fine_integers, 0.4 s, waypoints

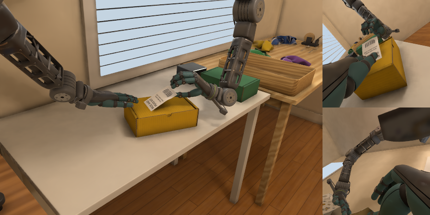R 77 -57 881, 64 73 -23, -1 30 95, 24, tips 15 27 125, 21 66 126, 4 66 125, -13 67 122. L 177 151 802, -6 -28 -96, 15 95 -29, 29, tips 55 -104 74, 27 -143 97, 4 -153 102, -18 -145 98. Base. Camera -450 680 1271, 56 -69 -46, -77 -64 4
7749,-5673,88080,5359,20336,14906,2359,1491,2736,12465,2110,6617,12552,373,6574,12483,-1251,6652,12170,17748,15058,80168,-2470,-30593,4509,2888,5530,-10433,7399,2667,-14313,9707,427,-15328,10169,-1768,-14492,9759,0,0,0

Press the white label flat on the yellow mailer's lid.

7686,-5329,88331,5556,20226,14770,2350,1499,2756,12478,2088,6691,12508,375,6580,12480,-1258,6656,12184,17743,14994,80148,-2472,-30595,4514,2894,5524,-10438,7398,2655,-14279,9737,428,-15338,10155,-1759,-14437,9811,2,-3,0
